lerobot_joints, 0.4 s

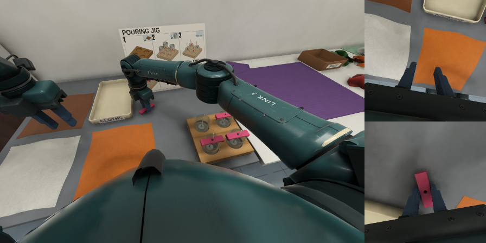R joints 84 -12 -95 38 -91 83 -75, 552 72 16, 0 -1 -100, -82 -58 0, 24. L joints 109 66 -96 119 102 -96 53, 381 280 162, 0 0 -100, 0 -100 0, 39. Torso joints 297. Base. Head -12 52. Camera 103 -15 438, 61 -12 -78, -20 -98 0
{"right_j1.pos": 84.3, "right_j2.pos": -12.2, "right_j3.pos": -95.4, "right_j4.pos": 38.0, "right_j5.pos": -90.5, "right_j6.pos": 83.3, "right_j7.pos": -74.7, "right_grip.pos": 22, "left_j1.pos": 108.6, "left_j2.pos": 66.4, "left_j3.pos": -96.2, "left_j4.pos": 119.1, "left_j5.pos": 101.6, "left_j6.pos": -96.0, "left_j7.pos": 52.9, "left_grip.pos": 35, "t1.pos": 296.9, "forward.pos": 0.0, "left.pos": 0.0, "turn_left.pos": 0.0, "pan.pos": -11.5, "tilt.pos": 51.6}

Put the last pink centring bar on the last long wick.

{"right_j1.pos": 84.0, "right_j2.pos": -12.3, "right_j3.pos": -95.5, "right_j4.pos": 37.9, "right_j5.pos": -90.6, "right_j6.pos": 83.1, "right_j7.pos": -74.7, "right_grip.pos": 14, "left_j1.pos": 108.0, "left_j2.pos": 66.6, "left_j3.pos": -96.6, "left_j4.pos": 119.5, "left_j5.pos": 100.9, "left_j6.pos": -95.2, "left_j7.pos": 53.0, "left_grip.pos": 35, "t1.pos": 303.3, "forward.pos": 0.0, "left.pos": 0.0, "turn_left.pos": 0.0, "pan.pos": -11.4, "tilt.pos": 51.5}
